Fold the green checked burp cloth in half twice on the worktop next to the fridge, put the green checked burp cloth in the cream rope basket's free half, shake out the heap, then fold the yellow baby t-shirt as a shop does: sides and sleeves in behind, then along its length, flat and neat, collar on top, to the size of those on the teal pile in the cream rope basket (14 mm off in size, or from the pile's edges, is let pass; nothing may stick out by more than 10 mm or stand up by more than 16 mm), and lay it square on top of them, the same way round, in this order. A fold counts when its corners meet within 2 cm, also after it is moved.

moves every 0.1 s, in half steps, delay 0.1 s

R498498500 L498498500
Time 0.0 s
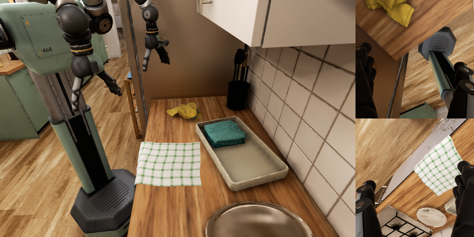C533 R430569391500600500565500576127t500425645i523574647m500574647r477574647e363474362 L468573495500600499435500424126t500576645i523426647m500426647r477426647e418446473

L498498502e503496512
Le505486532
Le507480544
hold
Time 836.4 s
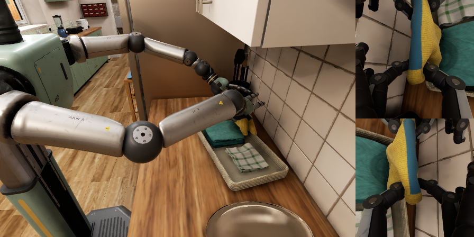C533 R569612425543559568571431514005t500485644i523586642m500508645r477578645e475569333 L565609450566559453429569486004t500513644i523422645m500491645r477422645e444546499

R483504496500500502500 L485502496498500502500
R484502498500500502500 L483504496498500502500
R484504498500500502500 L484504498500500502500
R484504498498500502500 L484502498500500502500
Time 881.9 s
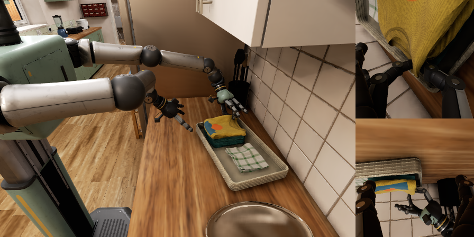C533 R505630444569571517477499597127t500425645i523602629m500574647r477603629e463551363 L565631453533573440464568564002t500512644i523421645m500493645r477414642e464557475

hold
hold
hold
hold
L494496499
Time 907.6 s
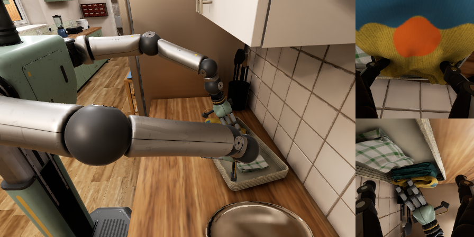C533 R545626382508571570401500512127t500425645i523602629m500574647r477603629e466543308 L556631437537593508481500598082t500551645i523405635m500451647r477405635e467542466

Lt500500499i500497497m500499500r500497498
Lt500505500i500495496m500494500r500496497
Lt500511500i500493494m500488500r500496496
Lt500512500i500493494m500488500r500496497
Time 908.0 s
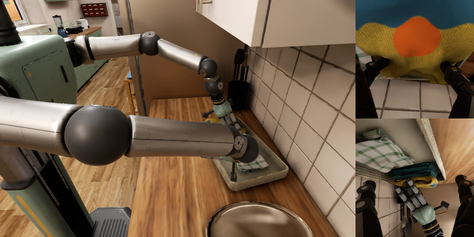C533 R545626382508571570401500512127t500425645i523602629m500574647r477603629e466543308 L556631437537593508481500598087t500553645i523404635m500449647r477401632e467542466

Lt500511499i500496497m500489499
Lt500509499i500496496m500492499
Lt500507499i500496496
Lt500505499
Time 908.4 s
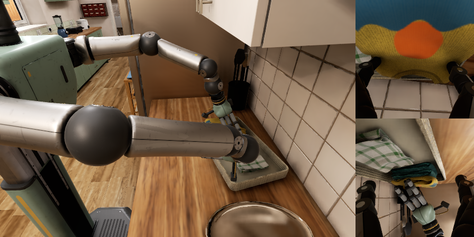C533 R545626382508571570401500512127t500425645i523602629m500574647r477603629e466543308 L556631437537593507481500598110t500564645i523400631m500436646r477397629e467542466

Lm500499500
Lt500503499m500502500
Lt500502499m500503500
Lt500495501i500501501m500506501
Lt500490502i500504503m500510502r500503502
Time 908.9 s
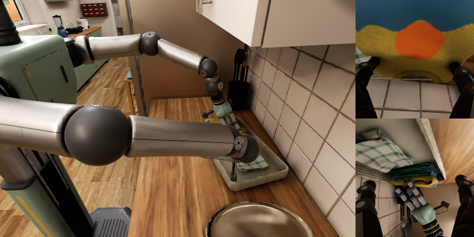C533 R545626382508571570401500512127t500425645i523602629m500574647r477603629e466543308 L556631437537593508481500598113t500567644i523397629m500436646r477397629e467542466

Lt500487503i500506505m500515503r500507506
Li500506505m500512502
Lt500494501i500506505m500506501r500506505
Lt500498499i500506505m500499499r500506505
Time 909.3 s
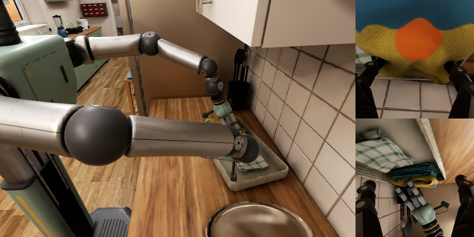C533 R545626382508571570401500512127t500425645i523602629m500574647r477603629e466543308 L556631437537593508481500598093t500558646i523402633m500447649r477402633e467542466

Lt500499499i500507505
Lt500499499i500507504r500502501
Lt500497499i500503502m500500499r500498498
L496498500i500498499r500496497
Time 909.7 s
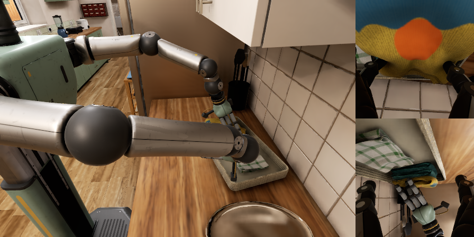C533 R545626382508571570401500512127t500425645i523602629m500574647r477603629e466543308 L556631438537593508481500598093t500557646i523410639m500446648r477408638e467542466

L496492500i500495497r500498499
L496484500i500495496r500499499
L496474500i500495496r500497497
L494464501i500495497r500496496
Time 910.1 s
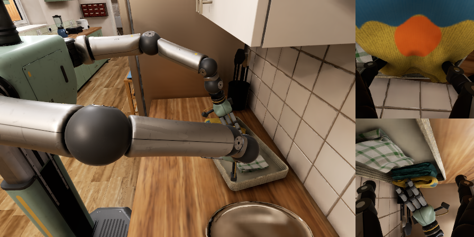C533 R545626382508571570401500512127t500425645i523602629m500574647r477603629e466543308 L556630438537593508481500598090t500554645i523407637m500447647r477405635e467541467

L490452499i500496497
L484446498t500505500i500494495m500496500r500494495
L474450497t500508500m500492500r500494495
L461458494t500508500
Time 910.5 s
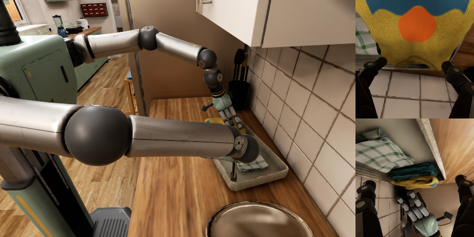C533 R545626382508571570401500512127t500425645i523602629m500574647r477603629e466543308 L554621437537593507481500598091t500555645i523402633m500446647r477405636e466535469

L449464491i500498498m500494499r500496497
L440472488t500504500r500496497
L438478489r500496497e488478523
L436486489500500502500r500496496e490482519
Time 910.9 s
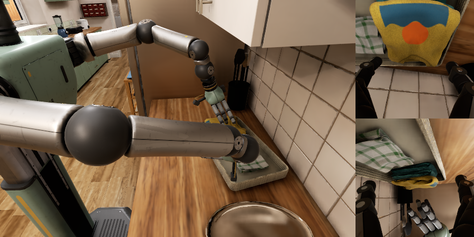C533 R545626382508571570401500512127t500425645i523602629m500574647r477603629e466543308 L544613435537592507481500598106t500562645i523398629m500438647r477402633e463530477

L436492489
L436496487
L440498488
L445498490e493486509
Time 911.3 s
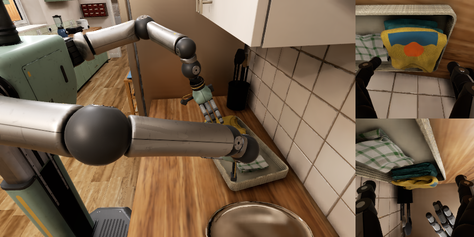C533 R545626382508571570401500512127t500425645i523602629m500574647r477603629e466543308 L531611433537593507481500598109t500564645i523398629m500438646r477398630e460527483

L453498493e492478505
L463498494e498484496
L473500495
L483500496
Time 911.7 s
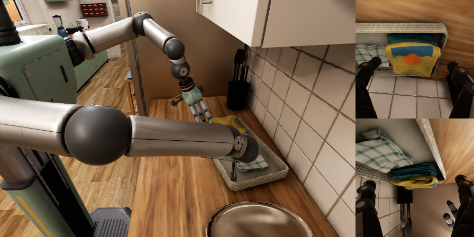C533 R545626382508571570401500512127t500425645i523602629m500574647r477603629e466543309 L521611431537593507481500598109t500564645i523398629m500438646r477398629e458523485

hold
hold
Lt500498500m500502500
L500498498498496500500t500495500m500505500
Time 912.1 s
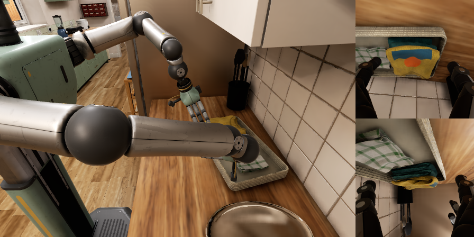C533 R545626382508571570401500512127t500425645i523602629m500574647r477603629e466543309 L520612430537593507481500598109t500564645i523398629m500438646r477398629e458523485

L504498496498494498500t500494500m500506500
L510498495496492496500t500496500m500506500
L513498493493488495500m500506500
L519500492493482493500t500498500m500506500
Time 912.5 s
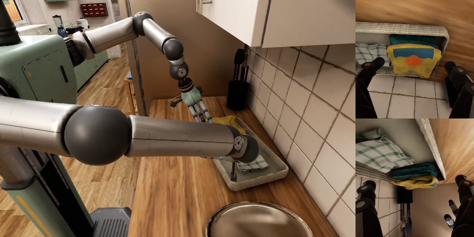C533 R545626382508571570401500512127t500425645i523602629m500574647r477603629e466543309 L522611430538592507476503597097t500559645i523398629m500444646r477398629e459524485

L523500489491480491500t500498500m500506500
L527498487489478489500t500497500m500506501
L529498487489476489500t500496500m500506501
L529498489489476489500t500496500m500506500
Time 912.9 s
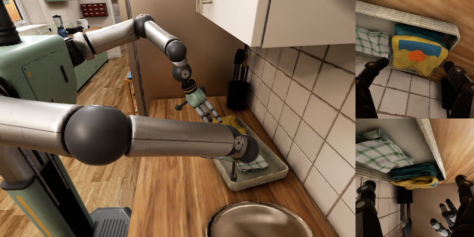C533 R545626382508571570401500512127t500425645i523602629m500574647r477603629e466543309 L527611427543590506461512591089t500557645i523398629m500451646r477398629e460526483

L527498489489476489500t500495500m500505500
L527498491489476489500t500496500m500505500
L527500493489476489500t500495500m500505500
L527500493489476489500t500495500m500505500
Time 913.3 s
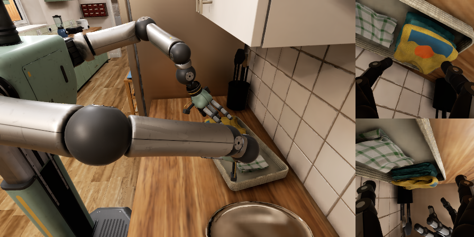C533 R545626382508571570401500512127t500425645i523602629m500574647r477603629e466543308 L534612425548587507447523581078t500553645i523398629m500457647r477398629e462528480

L527498493489476489500t500495500m500505500
L527498493489476489500t500495500m500505500e510508477
L526500495489476489500t500496500m500505500
L526498497489476489500t500496500m500505500
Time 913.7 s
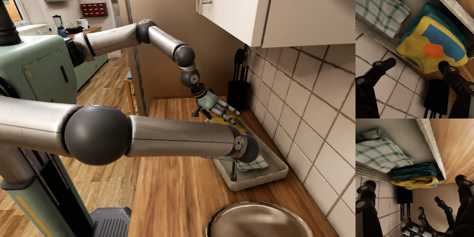C533 R545626382508571570401500512127t500425645i523602629m500574647r477603629e466543308 L541612424553584509435534568068t500548645i523398629m500462647r477398629e463531476

L526500499487476489500t500496500m500505500
L526500501485478488500t500495500m500505500
L526500501485478488500t500495500m500505500
L526500503483478488500t500495500m500505500
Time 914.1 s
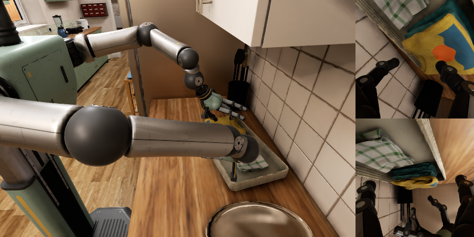C533 R545626382508571570401500512127t500425645i523602629m500574647r477603629e466543308 L547612424558581510427545552058t500543645i523398629m500468647r477398629e464533474

L528500501482478486500t500495500m500505500
L526504503482478486500t500495500m500505500
L526504503482480486500t500495500m500505500
L526504503482480486500t500495500m500505500
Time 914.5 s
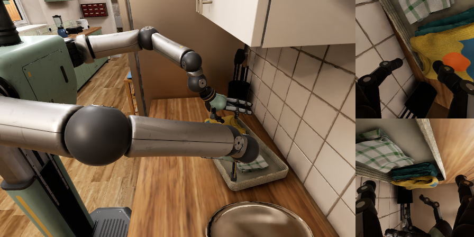C533 R545626382508571570401500512127t500425645i523602629m500574647r477603629e466543308 L554613424564576510425558532047t500538645i523398629m500473647r477398629e465537474

L526504503482478486500t500495500m500505500e507516489
L526506503482478486500t500495500m500505500
L524508501482478486500t500495500m500505500
L522510502483478488500t500495500m500505500
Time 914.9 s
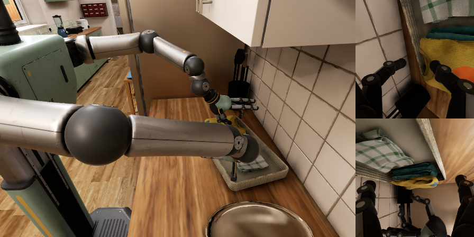C533 R545626382508571570401500512127t500425645i523602629m500574647r477603629e466543308 L561614425570571511428569511036t500533645i523398629m500479647r477398629e465541474

L520510502483480488500t500495500m500505500
L517510504485480488500t500495500m500505500
L512512503487482487500t500495500m500505500
L508518501491488491500t500495500m500505500
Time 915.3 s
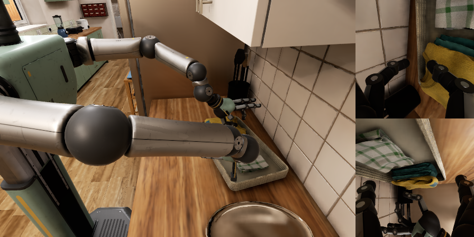C533 R545626382508571570401500512127t500425645i523602629m500574647r477603629e466543308 L566617426574566514434575491026t500528645i523398629m500485647r477398629e466546472

L504524502t500495500m500505500
L502522502t500495500m500505500
L500516500t500495500m500505500
L498508500t500495500m500506500
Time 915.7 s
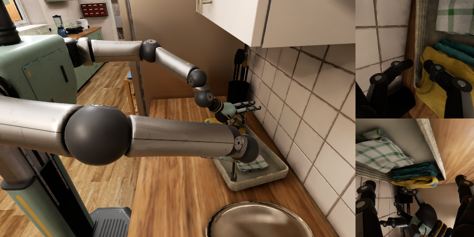C533 R545626382508571570401500512127t500425645i523602629m500574647r477603629e466543308 L567622426575564515437576487015t500523645i523398629m500490647r477398629e466550471

Lt500495500m500505500
Lt500495500
Lt500495500
L498498500t500495500
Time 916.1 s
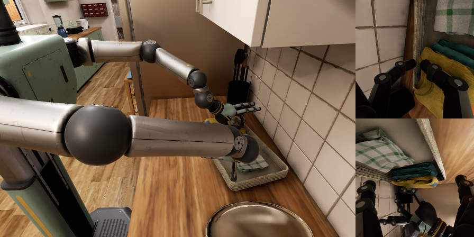C533 R545626382508571570401500512127t500425645i523602629m500574647r477603629e466543308 L567623426575564515437576487004t500517645i523398629m500495647r477398629e466551471

L498500500500500496500t500495500
L496502500501500490500t500495500
L496504500502500486500t500495500e500504500
L496504498502500486500t500495500
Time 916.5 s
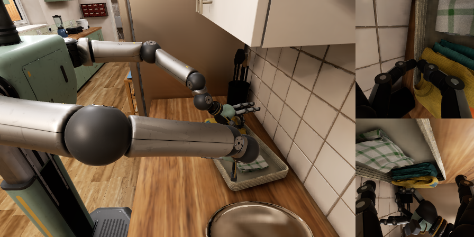C533 R545626382508571570401500512127t500425645i523602629m500574647r477603629e466543308 L567623426578561515441579488000t500512645i523398629m500496647r477398629e466552472

L496502498503500488500t500495500
L494502499503500490500t500498499m500503498
Lt500496498i500502502m500506497r500503503
Li500503503r500504504
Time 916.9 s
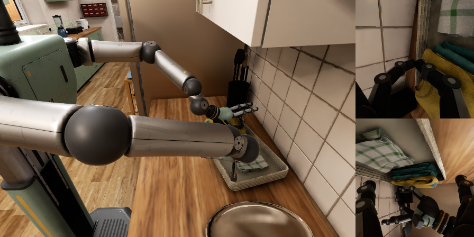C533 R545626382508571570401500512127t500425645i523602629m500574647r477603629e466543308 L567624425583554517448584489000t500510645i523398629m500495647r477398629e465552472

Li500504504r500506505
Li500506505r500506505
Li500506505r500504503
L498500500r500504503
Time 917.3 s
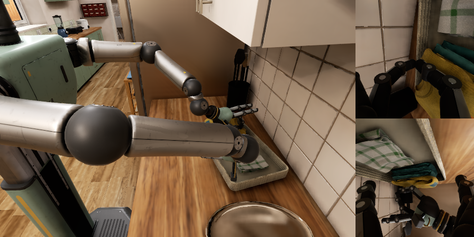C533 R545626382508571570401500512127t500425645i523602629m500574647r477603629e466543308 L567624426583553517448584489000t500509645i523402633m500495647r477404635e465552472

L498504500i500504503
Lm500507498r500503502
L498504498t500493497i500501501m500514494
L498504498500500498500t500488495i500503502m500520490r500504502
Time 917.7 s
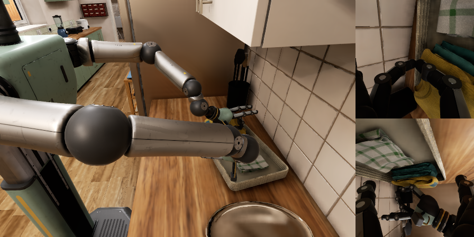C533 R545626382508571570401500512127t500425645i523602629m500574647r477603629e466543308 L567625426583554517448584489000t500509645i523407637m500496647r477407637e465553472

L496504500t500487494i500504503m500521489r500506504
L496502500r500507504
L498502500i500504503r500507504
L498504500t500488494i500503502r500507504
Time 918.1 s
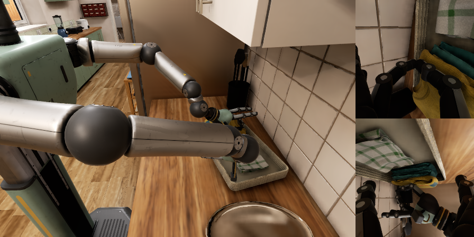C533 R545626382508571570401500512127t500425645i523602629m500574647r477603629e466543308 L567626425583553517448585489000t500509645i523410639m500497647r477414641e465553472

L498504500i500501500r500506503
L498504500r500505502
L496502500
L496502500r500502501
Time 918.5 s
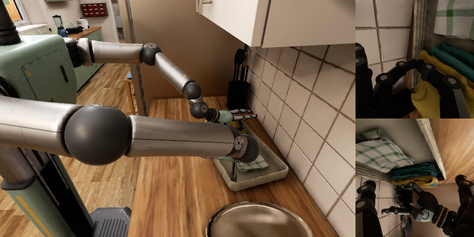C533 R545626382508571570401500512127t500425645i523602629m500574647r477603629e466543308 L567627425583553517448585489000t500509645i523415643m500497647r477421644e465554471

L498504500
L498504500
L498502500i500495497
L498502500
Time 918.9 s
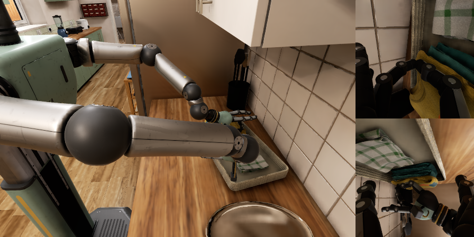C533 R545626382508571570401500512127t500425645i523602629m500574647r477603629e466543308 L567628425583553517448585489000t500509645i523416643m500497647r477422645e465555471

L496504498
hold
hold
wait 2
L498500500500500502500
